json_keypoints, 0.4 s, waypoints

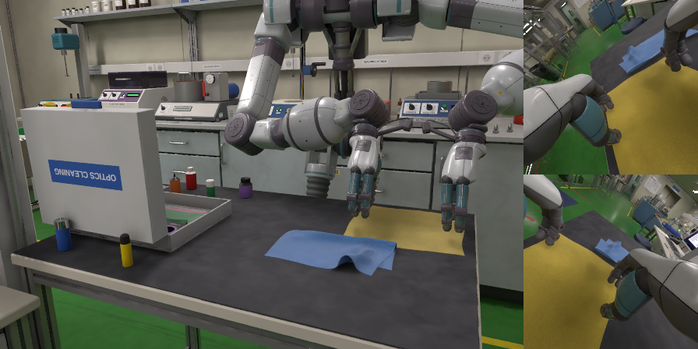R 521 199 43, 2 0 -100, 100 -1 2, 52, tips 21 22 153, 30 94 155, 6 94 155. L 530 394 40, 1 0 -100, -100 1 -1, 52, tips 21 -22 153, 30 -94 155, 6 -94 155. Base. Camera 1510 387 377, -88 -41 -25, -42 91 -3
{"right": {"points": [518.7, 198.4, 163.4, 484.8, 199.0, 42.8, 556.8, 198.2, 44.1], "thumb": [21.4, 22.0, 153.3], "index": [30.1, 94.4, 154.7], "middle": [5.5, 94.3, 154.7]}, "left": {"points": [529.1, 393.8, 159.6, 494.5, 394.0, 39.3, 566.0, 393.1, 40.0], "thumb": [21.5, -22.1, 153.2], "index": [29.7, -93.9, 154.7], "middle": [5.5, -94.0, 154.9]}, "base": [0.0, 0.0, 0.000]}

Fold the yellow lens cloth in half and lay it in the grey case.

{"right": {"points": [520.2, 194.0, 142.5, 486.1, 194.8, 21.9, 558.3, 193.9, 23.1], "index": [30.1, 93.7, 154.7], "middle": [5.5, 94.4, 154.6]}, "left": {"points": [525.8, 390.0, 140.5, 491.0, 390.2, 20.1, 562.9, 389.3, 20.8], "thumb": [21.4, -21.9, 153.2], "index": [29.7, -94.1, 154.7], "middle": [5.6, -94.1, 154.8]}}
